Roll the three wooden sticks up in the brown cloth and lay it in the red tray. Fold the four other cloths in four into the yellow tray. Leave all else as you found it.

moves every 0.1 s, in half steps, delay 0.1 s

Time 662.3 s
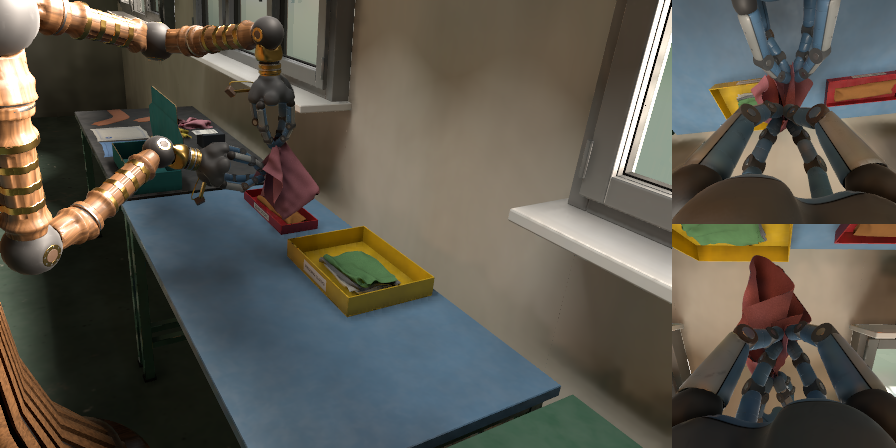C524 R454630627583531546485433573009t500487679i516500679m500516679r485500679e357632500 L465606627507600503409505540004t500510680i513498680m499486678r483499678e372550678

Rt500506499i493500499m500494499r506500499
Rt500507499i492500499m499493499r508501499
Rt500509499i496499498m499491500r509501500
Rt500510499m499490500r510500499
Ri490498496m499489497r511500497
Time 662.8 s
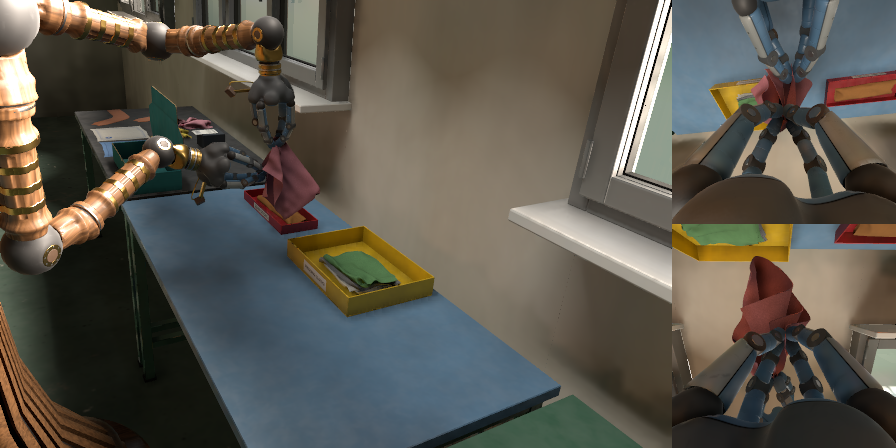C524 R454630627583531546485433573002t500491682i515502682m501513683r488499683e357632500 L465606627507600503409505540004t500510680i513498680m499486678r483499678e372550678

Rt500510493i484498493m499485490r517501492
Rt500515491i478498490m499479488r523501489
Rt500517490i477498488m498478487r525501487
hold
Rm498478488
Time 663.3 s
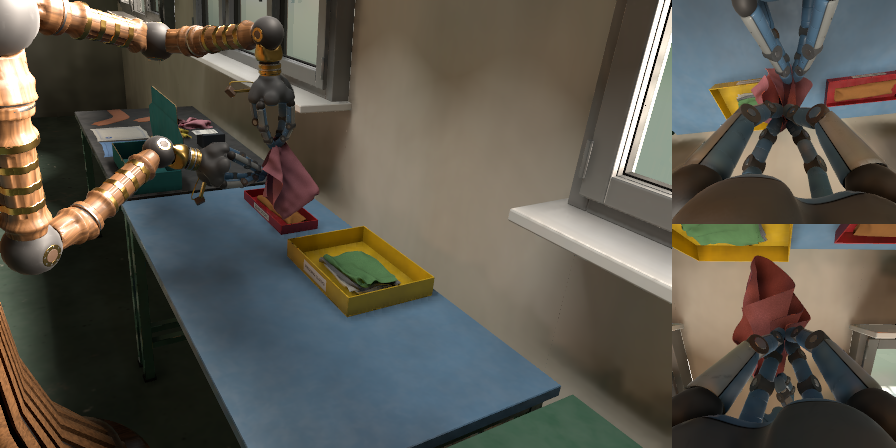C524 R454630627583531546485433573000t500491682i512502682m502511683r489500684e357632500 L465606627507600503409505540004t500510680i513498680m499486678r483499678e372550678

Rt500517491
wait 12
R497500493
hold
hold
hold
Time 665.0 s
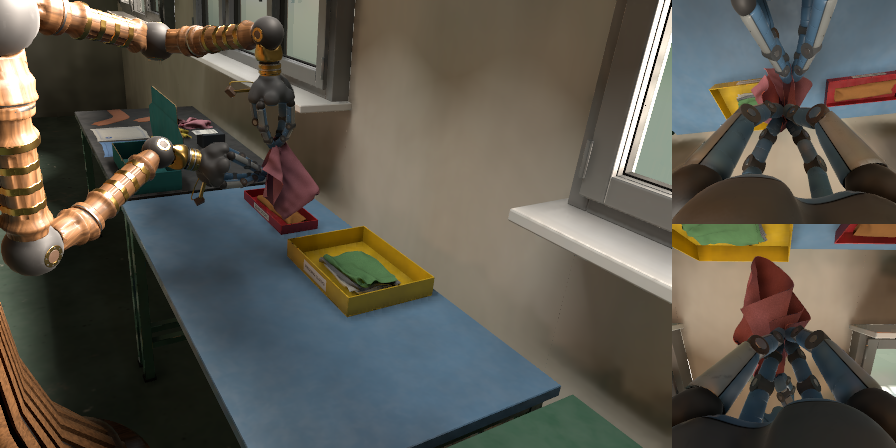C524 R454630627583531546484433573000t500491683i513502682m501511683r489500684e358632499 L465606627507600503409505540004t500510680i513498680m499486678r483499678e372550678

hold
R493490494 L493488494
R490478492 L490476492
R486468489 L486466489
R483460486 L482460488e500472508
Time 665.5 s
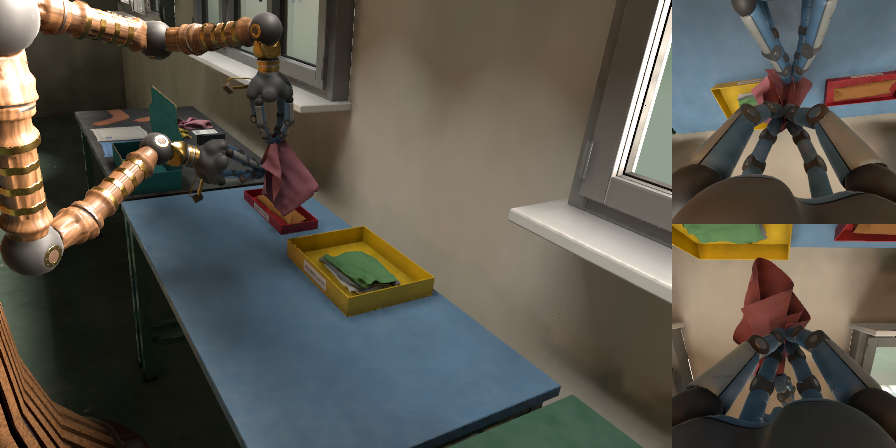C524 R453627626583531546485433573000t500491683i513502682m501511683r489500684e358632499 L463602626507600503409505540004t500510680i513498680m499486678r483500678e372550678

R481458486 L480456488e502456511
R481456486 L480456488e501444513
R481458486 L483456486e502454509
R481458486 L483456486e501472504
R483458486 L482456488e498458508
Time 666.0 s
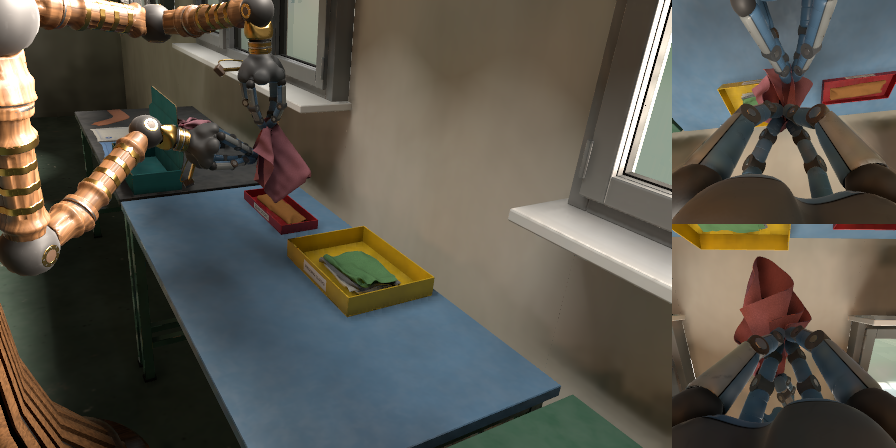C524 R447615623583531546485433573000t500491683i513502682m501511683r489500684e356632499 L458591624507600504409505540004t500510680i513498680m499486678r483500678e371538682

R483458486 L482458488e498446508
R480458488 L480456488e496456507
R480458488 L482456488e497470505
R484462488e474494517 L482462488
R486466489e483490513 L486466489
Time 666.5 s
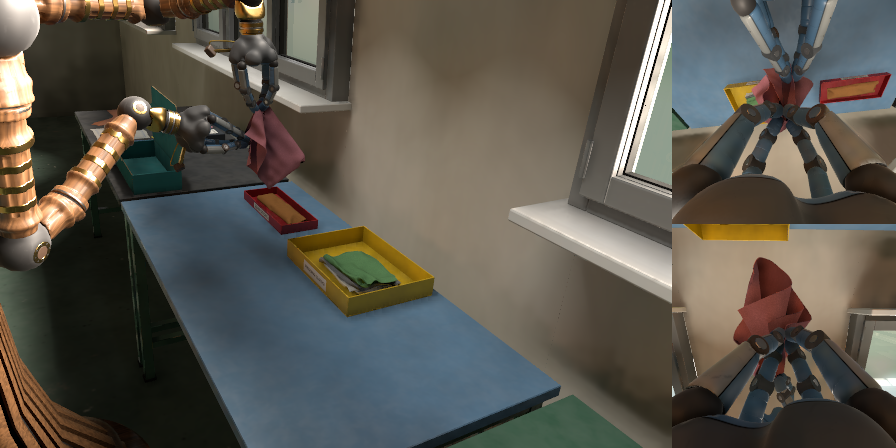C524 R443605621583531546485433573000t500491683i513502682m501511683r489500684e351632502 L454580621507600503409505540004t500510680i513498680m499486678r483500678e370527684

R490476490e488494510 L491474492e500480500
R493484492e488496510 L493482492e500476502
R495490495e492496509 Le500484500
L497496495
hold
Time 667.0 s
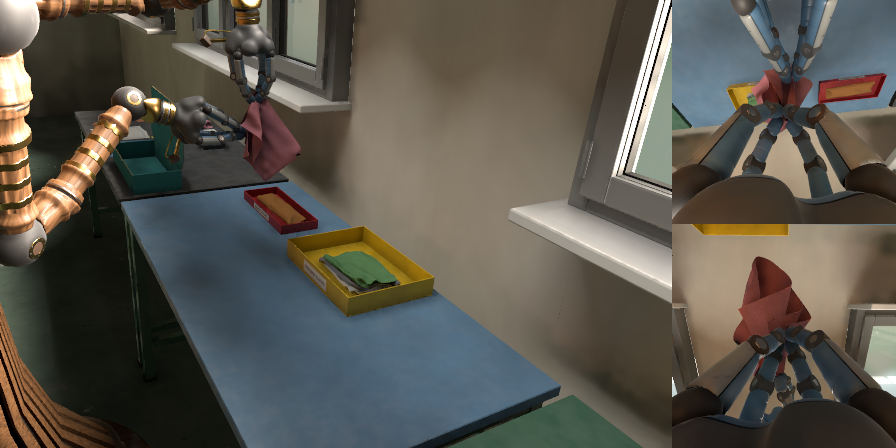C524 R440599619583531546485433573000t500491683i513502682m501511683r489500684e348630504 L452574620507600503409505540004t500510680i513498680m499486678r483500678e369521684

hold
hold
hold
L499498494
L500500492
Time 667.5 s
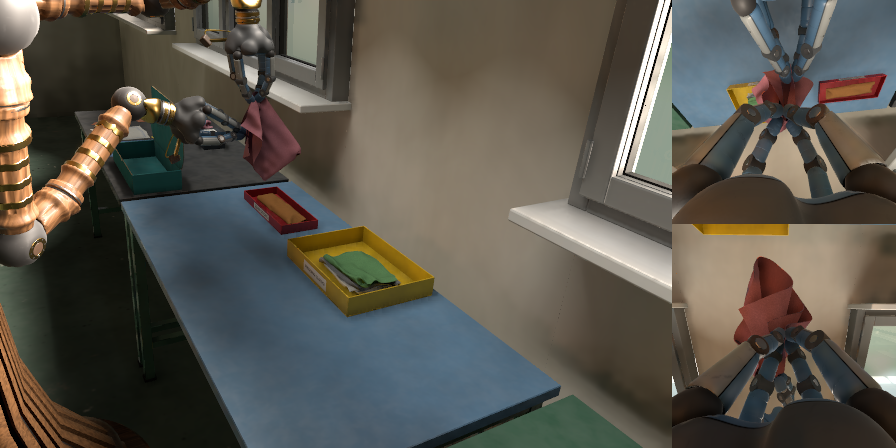C524 R441599619583531546485433573000t500491683i513502682m501511683r489500684e348630503 L451574620507600503409505540004t500510680i513498680m499486678r483500678e369521684

hold
hold
hold
hold
L500494498t500491495i485502492m501509495r509500495
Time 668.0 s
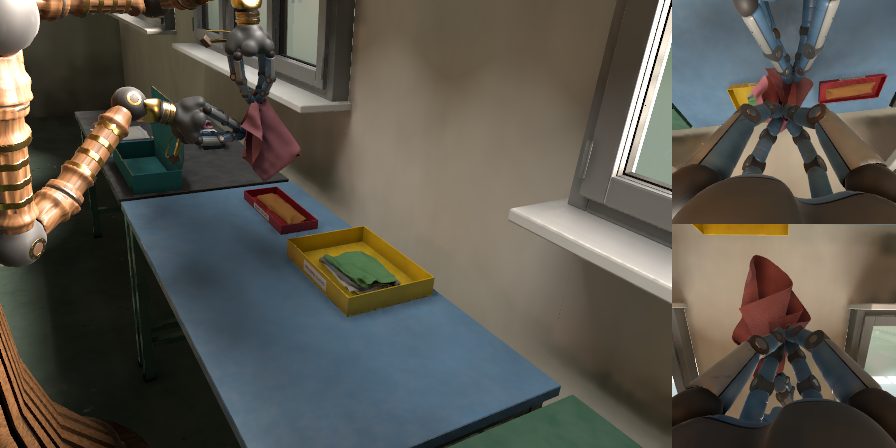C524 R441599619583531546485433573000t500491683i513502682m501511683r489500684e348630503 L452575619507600503409505540004t500510680i513498680m499486678r483500678e370521684

R499498494 L502492498t500501498i496502496m501500498r500500498
L502492498t500518499i514502498m501484500r486500500
L500492498t500523499i526501499m501475501r478500501
R497500495 L500490500500500502500t500524500i526500500m500476502r479500502
L500492500t500515500
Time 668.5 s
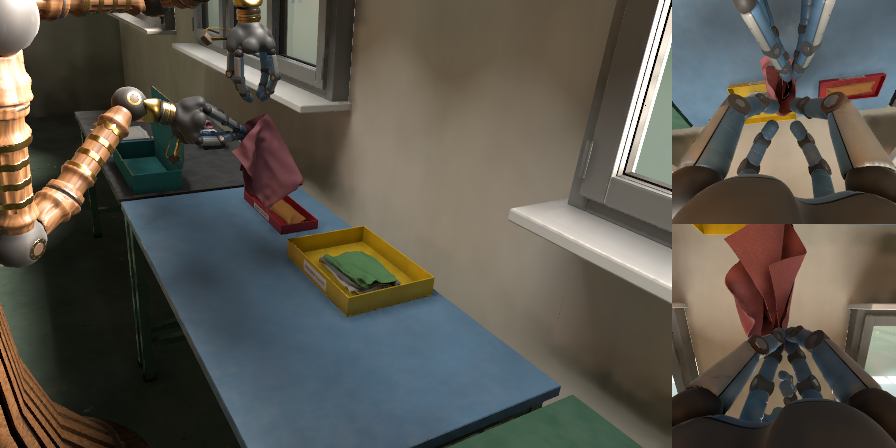C524 R441599619583531546485433573000t500491683i513502682m501511683r489500684e348630503 L452573620506600503409505540040t500529678i529500678m500470678r468500678e370521684

R497498493 L502492500i507500500
L502492500m500498500r499500500
L500492498
R499498494 L500492498
L500492500
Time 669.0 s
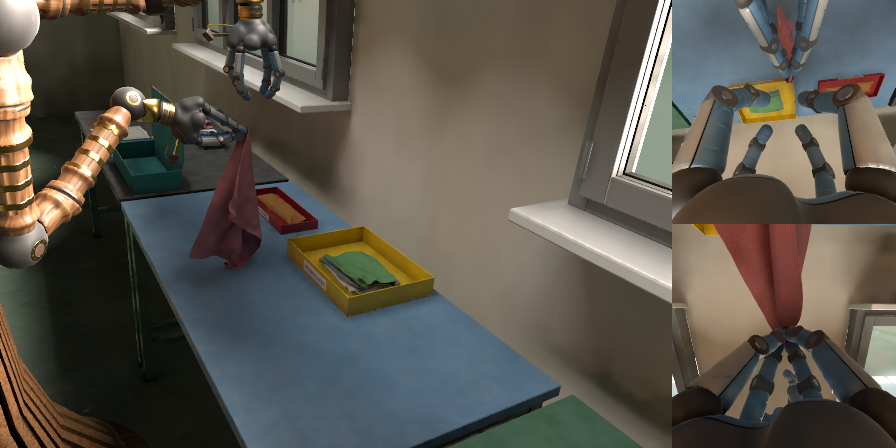C524 R440599619583531546485433573000t500491683i513502682m501511683r489500684e349631502 L453571621506600503409504540060t500540679i540500678m500460679r460500679e370520684

L500492500
R499500494 L500492500500500502500
L500492502
R500498490496498499500 L495494515498506500500
R503496484492498500500 L487498532497514497500
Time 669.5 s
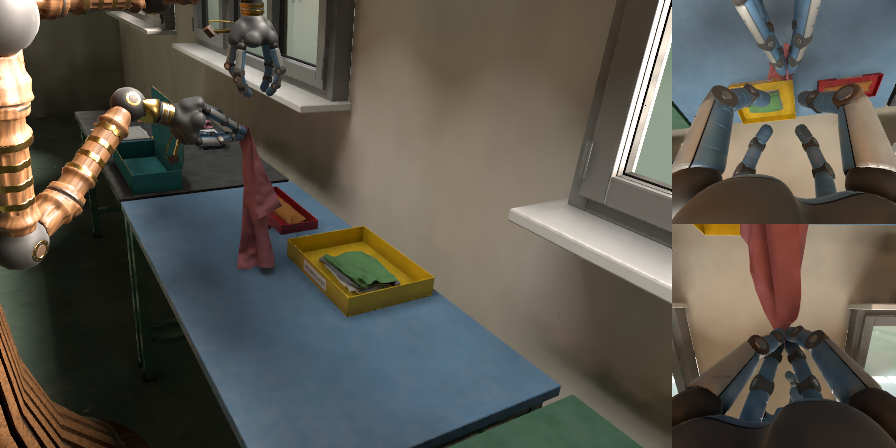C524 R440599618583531546484433573000t500491683i513502682m501511683r489500684e350631502 L453569622505600502409504541060t500540679i540500678m500460679r460500679e370519684

R506496481486496499500 L479500551495522495500e448516534
R507496479482494498500 L472498564495526495500e435512537
R509496475482494498500 L472498564495528495500
R511494476482494498500 L477498559495528495500
R513494476480492498500 L480498553493528494500
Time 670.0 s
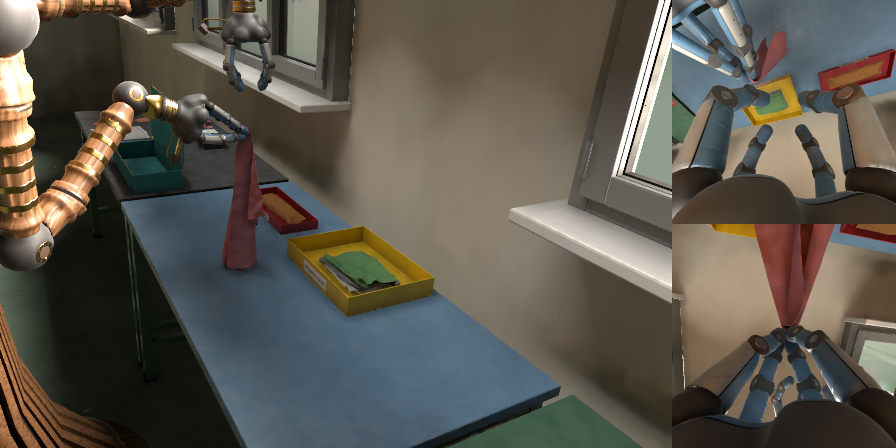C524 R443598613581537545480445581000t500491683i513502682m501511683r489500684e352631502 L447569639509599495421510561060t500540679i540500678m500460679r460500679e355523692

R513492476480492498500e499494514 L479500549493528492500
R513490478478490497500 L478504544494526491500
R512490480476488499500 L478506544494522489500
R510486482476488499500 L478516544492522488500e442538512
R512484482476486497500 L478524544493522486500e441540510
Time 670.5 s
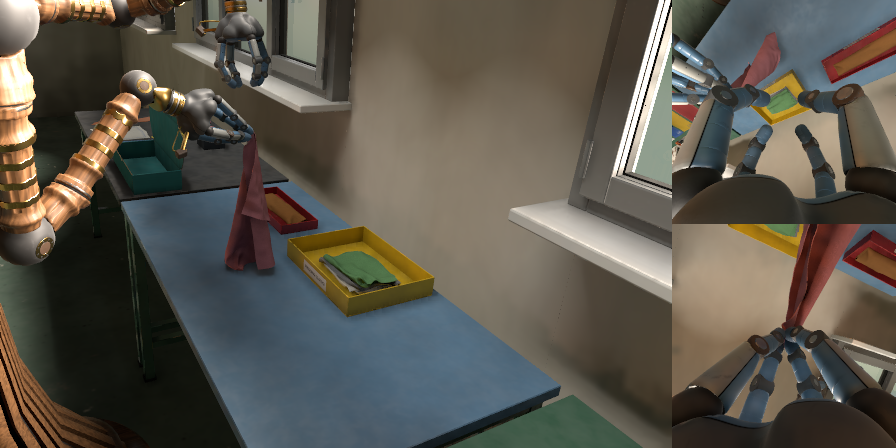C524 R447596608578545544470465589000t500491683i513502682m501511683r489500684e351630506 L442571652516598485440521577060t500540679i540500678m500460679r460500679e339532697

R516480483474486497500 L479530541493522486500
R516478483474486498500 L479534539493522486500
R515476485476486497500 L482540537493522486500
R515476485476486497500 L483544533492522488500
R518476483474486497500 L484546529492524488500
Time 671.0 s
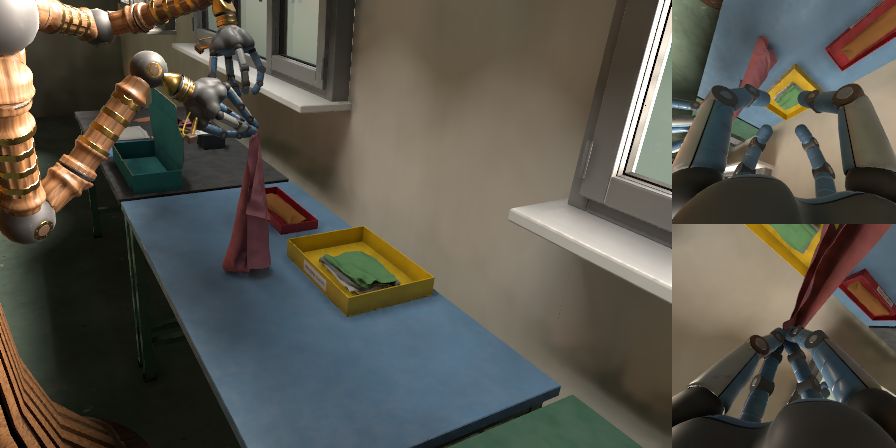C524 R451591605573554543457488589000t500491683i513502682m501511683r489500684e346626520 L436581664524593473463534586060t500540679i540500678m500460679r460500679e323546698

R518476483474486497500 L484548525493524486500e464550488
R515476485474486497500 L486548517493522486500e468548487
R515476485476486497500 L487546512493520486500e475548484
R516478483476484499500e505466564 L491544502493520486500e479550483
R516480481476482499500e495456571 L495542497493520484500e484550480
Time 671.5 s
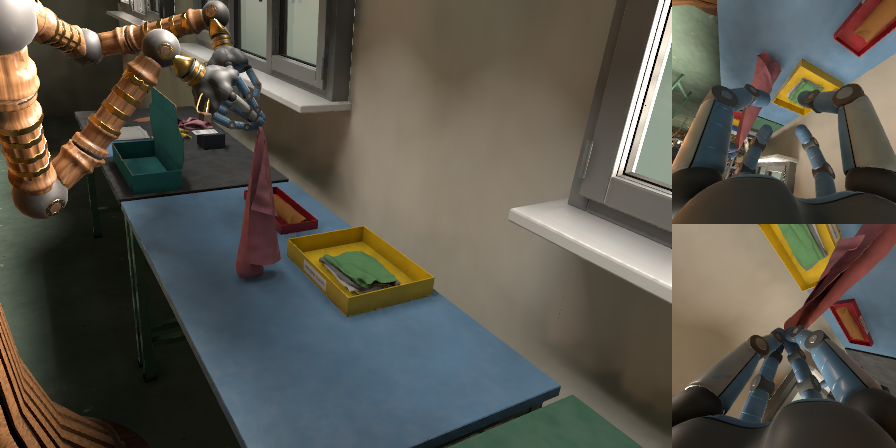C524 R456585601568562538444511582000t500491682i513502682m502511683r489500684e346618536 L433595670529587460488545589060t500540679i540500678m500460679r460500679e313560695

R516480483478482499500e491450572 L496544491491518484500e484552478
R514480483479482502500e495448571 L497546485491516484500e485552476
R514480481479480502500e502446568 L499548477492514482500e487554473
R516480481477480501500e505444564 L502548472492516482500
R516482481477482501500e507442563 L503550466492516482500
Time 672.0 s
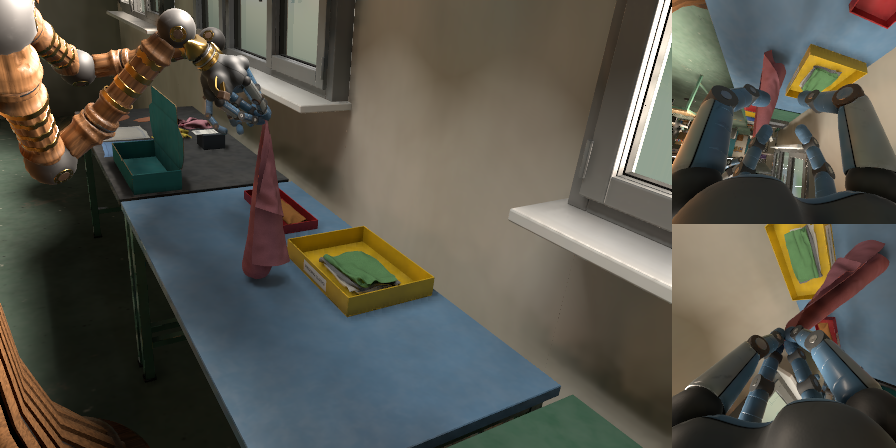C524 R460580597560571536430527566000t500491682i513501682m502510683r489500684e345605555 L433608666535578447511552584060t500540679i540500678m500460679r460500679e308575688

R516482481477482501500e510442559 L504552460492516482500
R516480481480480500500e513442554 L506552454491516484500
R514480483480480500500e516444548 L508552451491514484500
R514482483479484502500e522456540 L510550451493514484500
R512484484482486500500e520460531 L510542455495512487500
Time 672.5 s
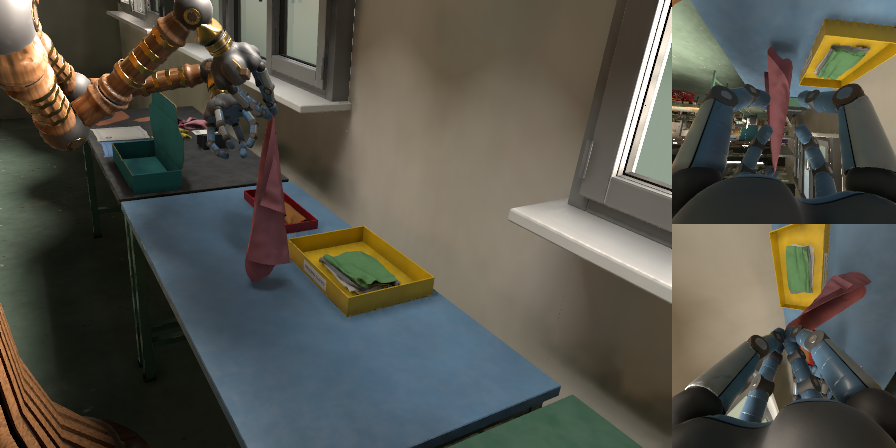C524 R464576592553579531419538544000t500491682i513501682m502510683r489500684e348589571 L435623654538566435533556576060t500540679i540500678m500460679r460500679e308590678

R509488488487488501500e509466526 L506530462496508491500
R504492491492492500500e504472519 L504520472497506493500
L501510484
R499498496498500500500
L498498498500500500500
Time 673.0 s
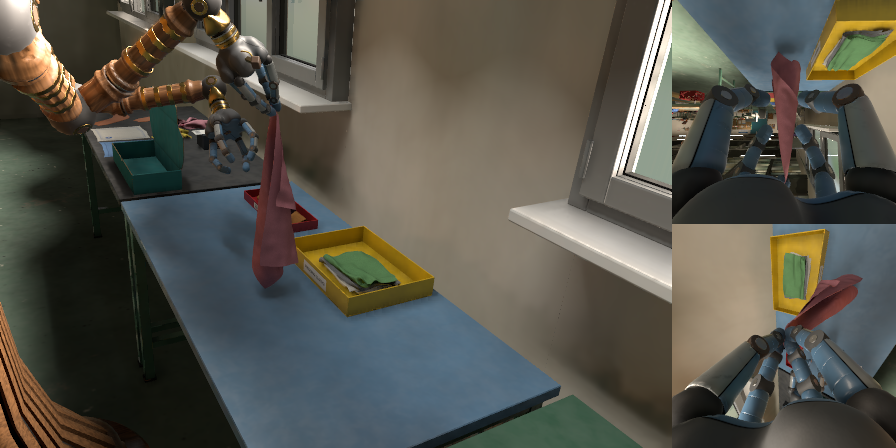C524 R466574591551582528415541534000t500491682i513501682m502510683r489500684e350581577 L437629647538562431542555572060t500540679i540500678m500460679r460500679e309597673

hold
hold
hold
hold
hold
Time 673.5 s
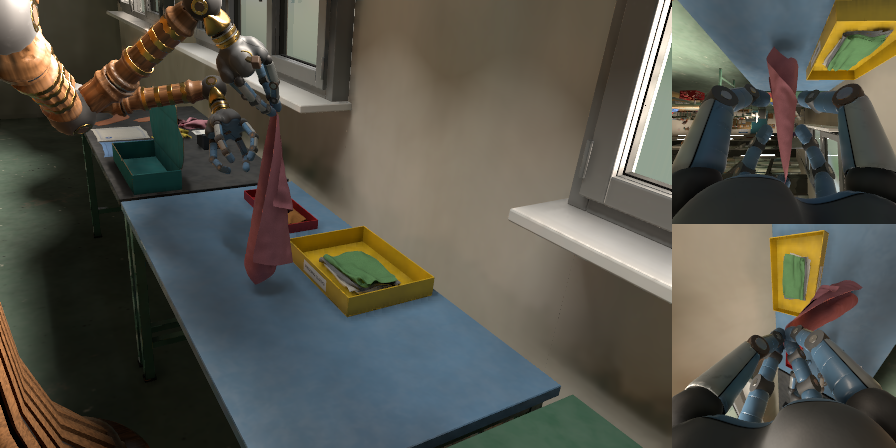C524 R467574591551582527415541534000t500491682i513501682m502510683r489500684e350582577 L437629648538562431542555572060t500540679i540500678m500460679r460500679e309597673

hold
hold
hold
hold
hold
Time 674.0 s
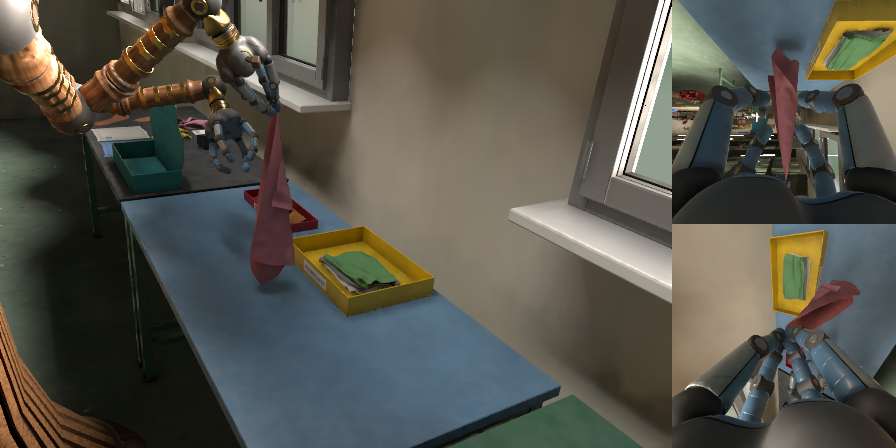C524 R466574591551582527415541534000t500491682i513501682m502510683r489500684e350582577 L437629648538562431542555572060t500540679i540500678m500460679r460500679e309597673

hold
hold
hold
hold
hold
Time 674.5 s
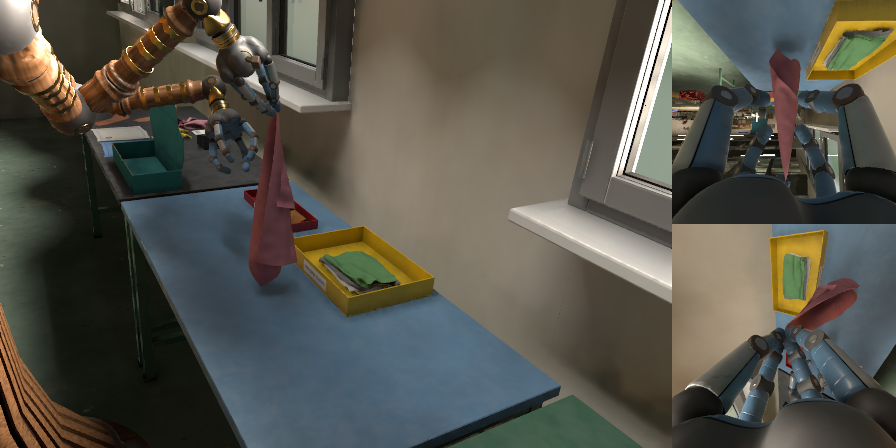C524 R466574591551582527415541534000t500491682i513501682m502510683r489500684e350582577 L437629648538562431542555572060t500540679i540500678m500460679r460500679e309597673

hold
hold
hold
hold
hold
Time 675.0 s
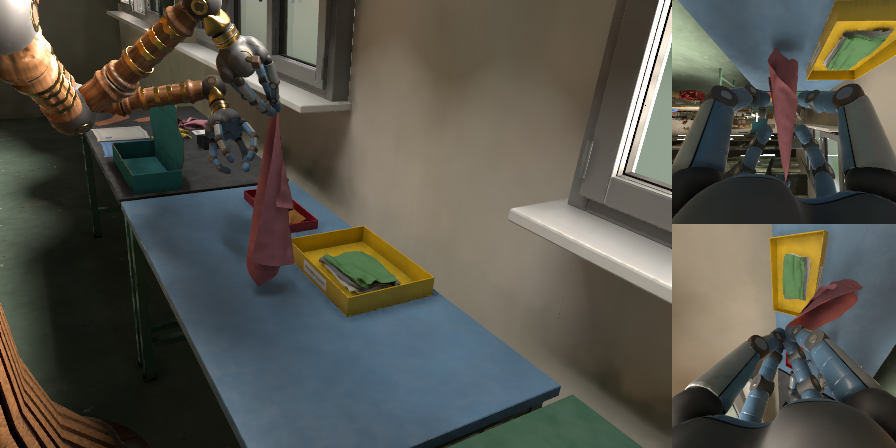C524 R466574591551582527415541534000t500491682i513501682m502510683r489500684e350582577 L437629648538562431542555572060t500540679i540500678m500460679r460500679e309597673

hold
hold
hold
hold
hold
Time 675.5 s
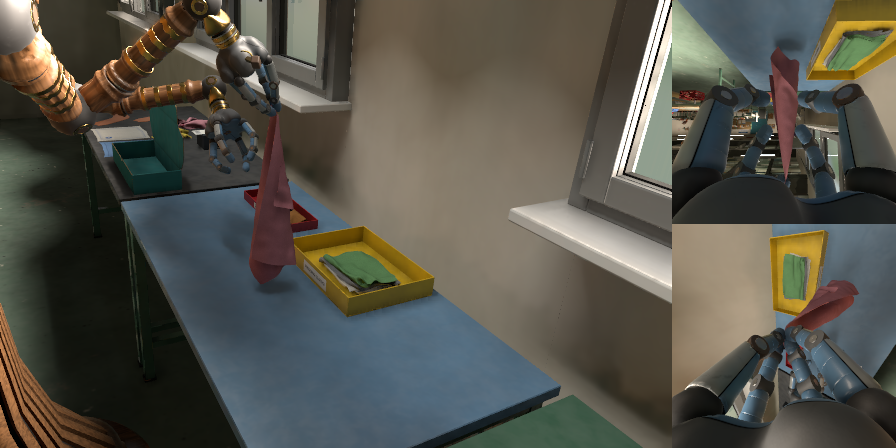C524 R466574591551582527415541534000t500491682i513501682m502510683r489500684e350582577 L437629648538562431542555572060t500540679i540500678m500460679r460500679e309597673

hold
hold
hold
hold
hold
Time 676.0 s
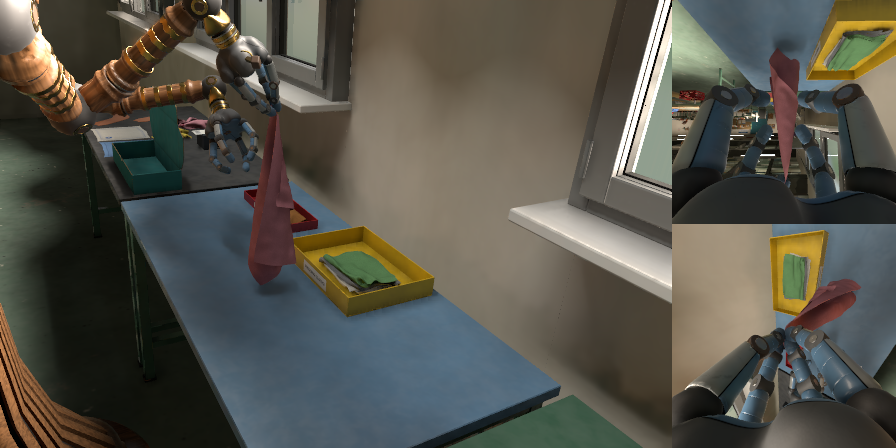C524 R466574591551582527415541534000t500491682i513501682m502510683r489500684e350582577 L437629648538562431542555572060t500540679i540500678m500460679r460500679e309597673

hold
hold
hold
hold
hold
hold
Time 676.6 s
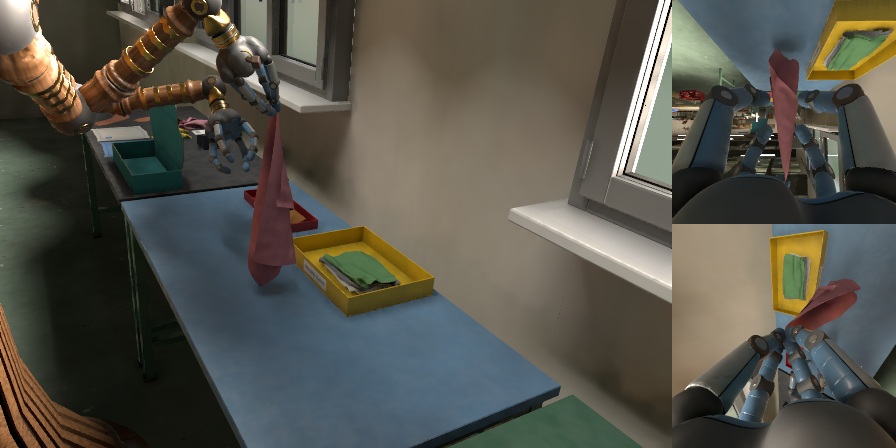C524 R466574591551582527415541534000t500491682i513501682m502510683r489500684e350582577 L437629648538562431542555572060t500540679i540500678m500460679r460500679e309597673

hold
hold
hold
hold
R499498496505506503500 L499498496
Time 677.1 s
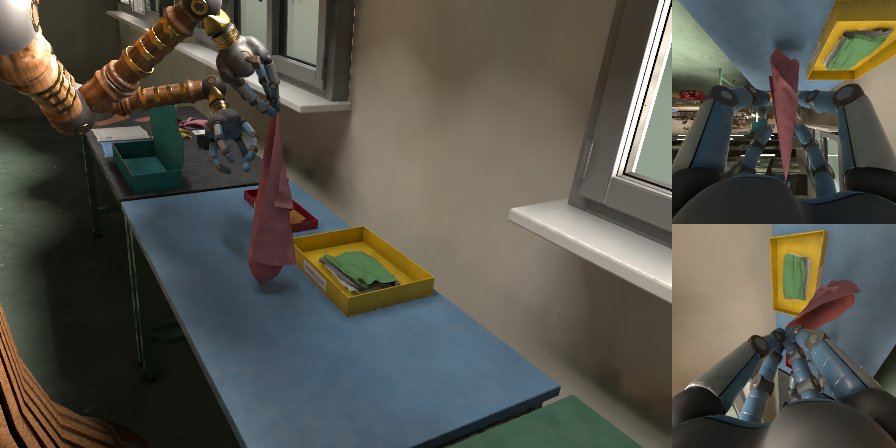C524 R466574591551582527415541534000t500491682i513501682m502510683r489500684e350582577 L437629648538562431542555572060t500540679i540500678m500460679r460500679e309597673

R497498497509514504500 L497498493
R497498497515522507500 L497500493498500500500
R497496497519526508500 L495500493
R498496498519528508500 L495500493
R497498497518528510500 L497502493498500498500
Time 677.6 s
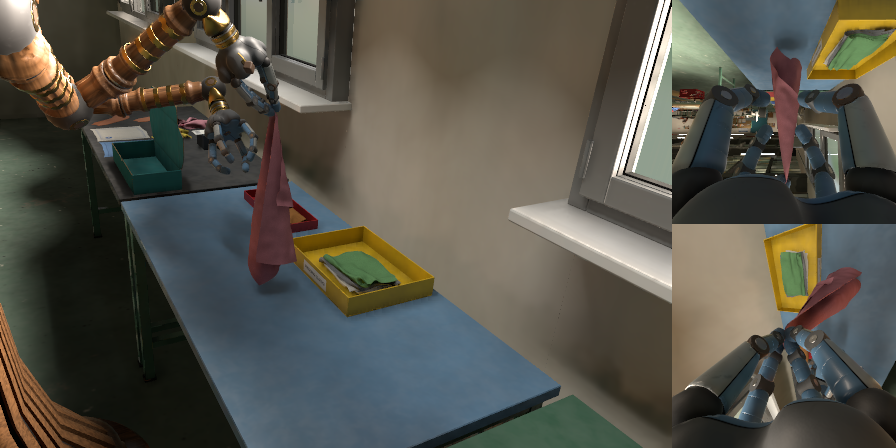C524 R466573591551581528420532551000t500491682i513501682m502510683r488500684e348578578 L436629647538561430542556571060t500540679i540500678m500460679r460500679e309597672

R497496497518528510500 L497502493
R497496497516528510500 L497500493
R497498497516530510500 L497500493
R498498498519530508500 L497500493498500500500
R497496497519528508500e496500499 L495500493
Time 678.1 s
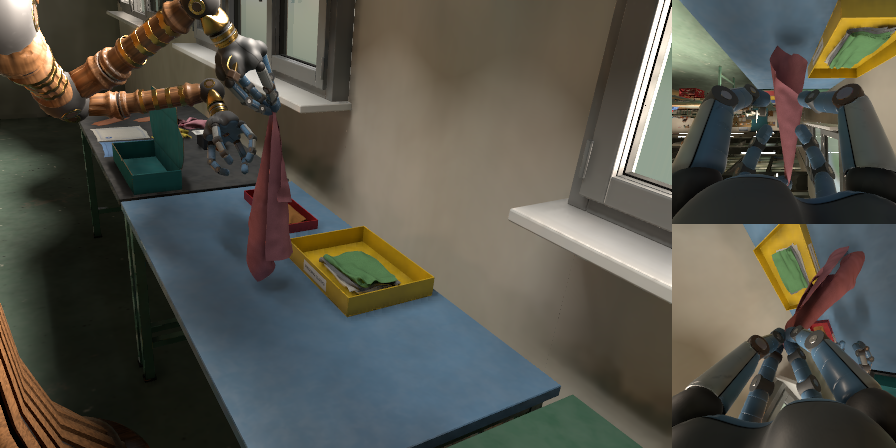C524 R466573591551582528436514575000t500491682i513502682m501510683r489500684e343572581 L436630646538560430542556571060t500540679i540500678m500460679r460500679e308599671

R497496497519528508500e508514493 L495500493
R498498498519528508500 L498500491498500500500
R498498498518528510500e493490505 L498500491
R496498499518528510500e500502500 L497500493
R496498499519528508500e508514493 L497500493500500498500
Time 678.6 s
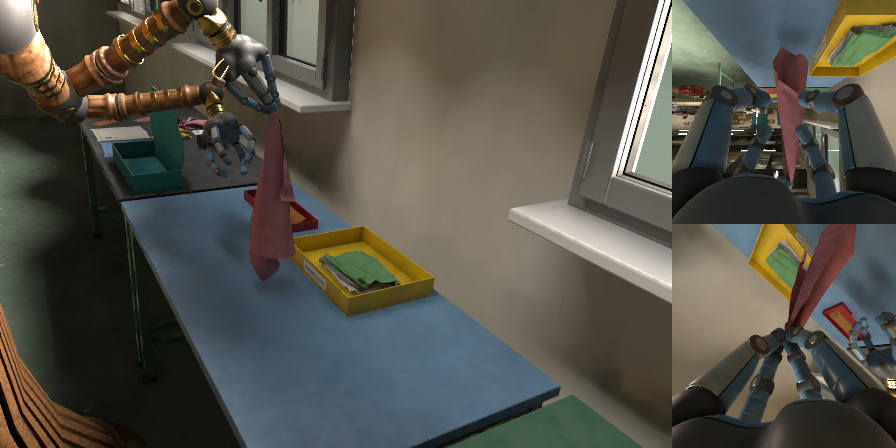C524 R465573591552581529459494591000t500491682i512502682m501511683r489500684e342572581 L435631644539558428543558570060t500540679i540500678m500460679r460500679e307600670

R497496497521528509500 L496500491498500498500
R497496495520528510500e493488505 L496500491
R497498497518528510500e502504498 L495500493
R497498497518528510500e508516493 L497500493498500500500
R498498498519528508500 L498500491
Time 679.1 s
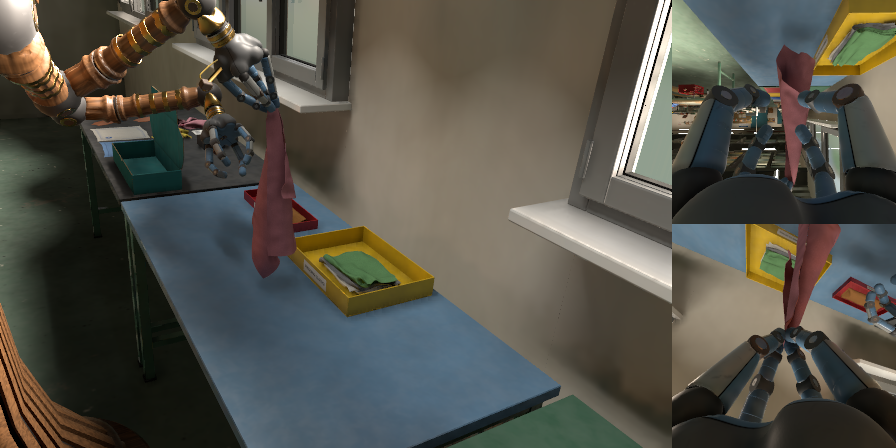C524 R464572592552580529487474596000t500491682i512502682m500511683r489499684e341573580 L435631643539557428543558569060t500540679i540500678m500460679r460500679e306601668

R498498498519528508500e491492502 L497500493
R497496497518528510500e500502500 L495500493
R497496497518528510500e507512495 L495500493498500498500
R497498497518528510500 L498500491
R497498497520528510500e493490505 L498500491498500500500
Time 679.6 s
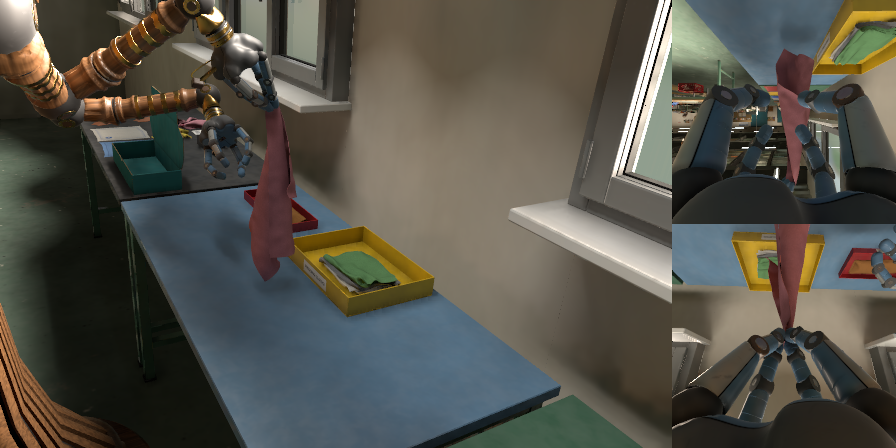C524 R464572592553580529516457589000t500491682i511502682m500511683r489499684e341574579 L434632642540556427544558569060t500540679i540500678m500460679r460500679e305602667

R496498499520528510500e500502500 L497500493
R497498497518528510500e507514495 L497500493
R498498498519528508500 L497498493
R498498498519528508500 L497500493498500498500
R497496497518526510500e492484507 L495500493
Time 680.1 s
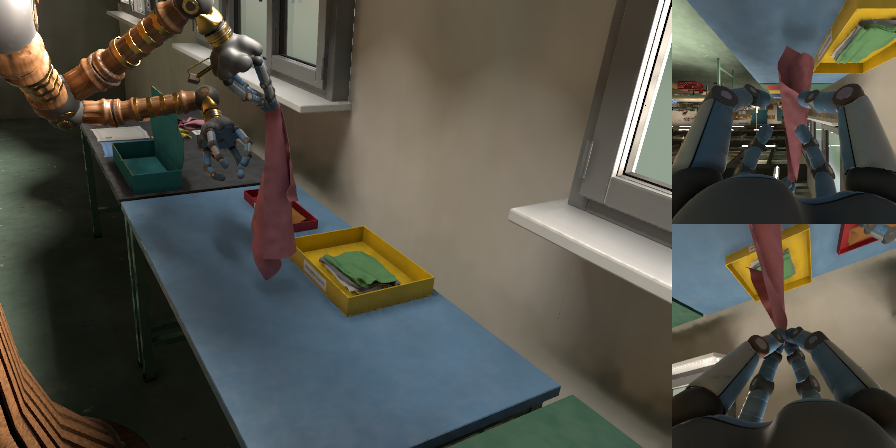C524 R464572592553580529544445571000t500491682i511503682m499511683r489499684e340574579 L434632641540555427544559568060t500540679i540500678m500460679r460500679e305603666

R497496497518528510500e504500501 L495500493498500500500
R497498497518528510500e509512496 L497500493
R497498497518528510500 L498500491
R499498496520528510500e495490505 L498498491498500500500
R497498497520528510500e502502500 L495498493
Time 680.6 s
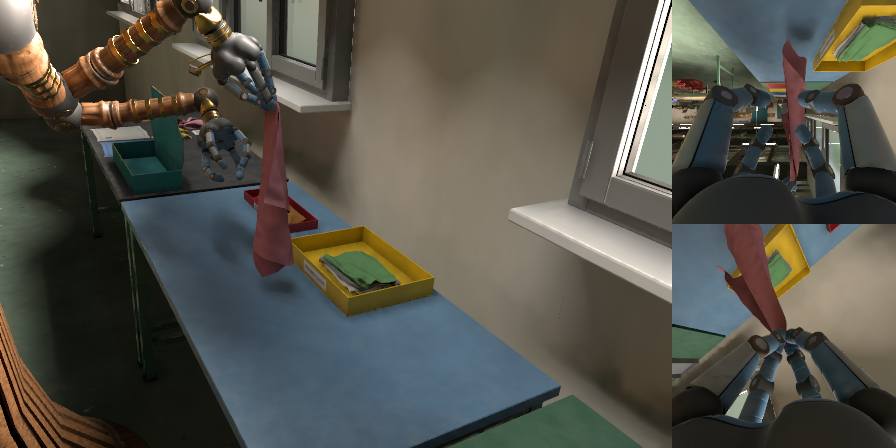C524 R463572593553580528566440546001t500492682i510504681m499512684r489499684e339572579 L433633639540553426544560567060t500540679i540500678m500460679r460500679e304605664

R497498497518528510500e507514495 L495500495
R497498497518528510500 L497500493500500498500
R498498498518528510500e491490504 L498500491498500498500
R496498499518526510500e504504499
R496498499518526510500e509514496 L497500493
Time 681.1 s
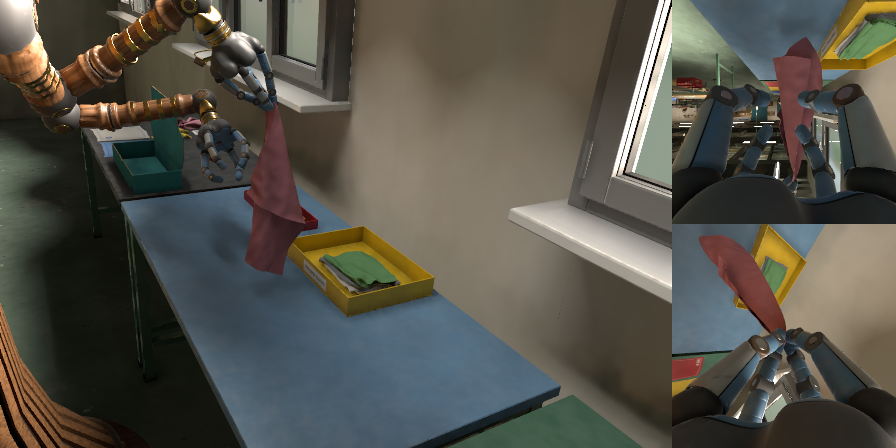C524 R463571593553580529580442514001t500492682i510504681m499512684r489499684e339572580 L432633638541552425545560566060t500540679i540500678m500460679r460500679e303606663

R498498498518528510500 L498500491498500500500
R499498496520528510500e493490505 L496500491
R497498497519528508500e498502498 L495498493
R497496497517526508500e508516493 L497498493
R497496497515522507500 L497498493498500500500
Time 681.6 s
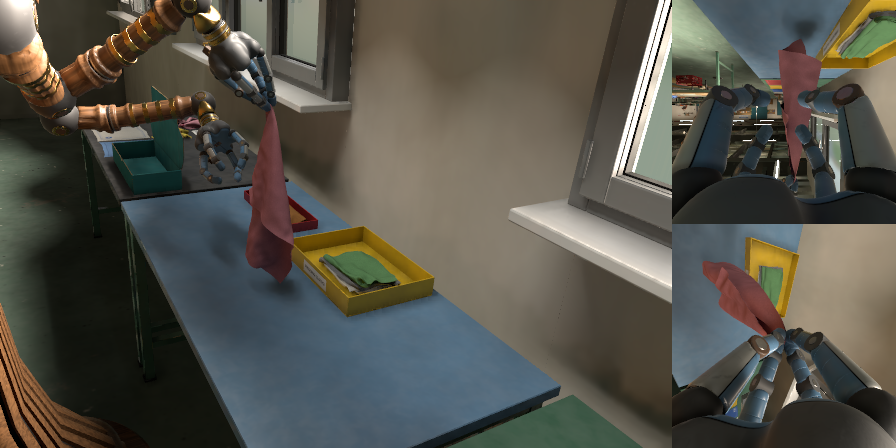C524 R462571593553580529585450481001t500492682i510504681m498512684r489499684e338573579 L432633637541551424545561565060t500540679i540500678m500460679r460500679e303607662

R499500496511516506500e500498502
R498500498507510504500
R498498498
R499498496502502500500 L499498496
R499498496
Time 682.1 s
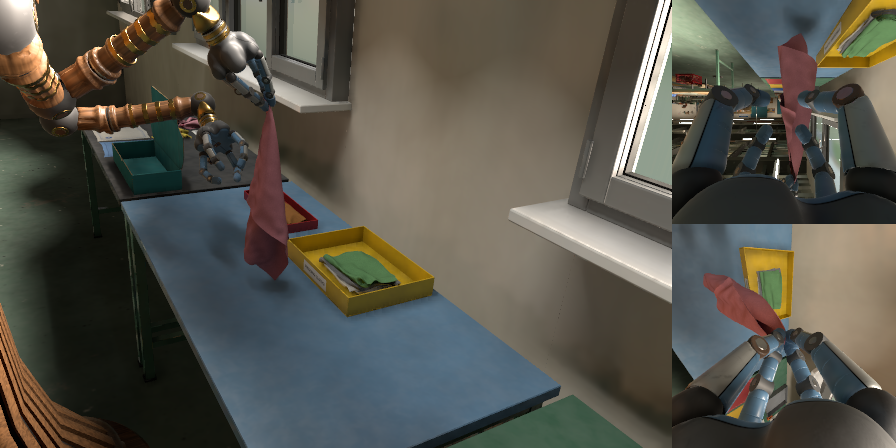C524 R462571594553580529583457466001t500491682i510504681m498512684r489499684e338573579 L432633636541550424545561565060t500540679i540500678m500460679r460500679e302607661

hold
hold
hold
hold
hold
